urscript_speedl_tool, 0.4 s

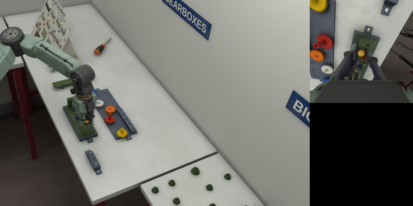R -195 1062 1057, 1 100 0, -72 1 -70, 22. Base. Camera 1921, 6 66 75, 100 -9 0

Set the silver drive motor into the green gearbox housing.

speedl(in_tool([0.000, 0.000, 0.012, 0.00, 0.00, 0.00]), a=5)
rq_move(229)
set_base([0.000, 0.000, 0.000])
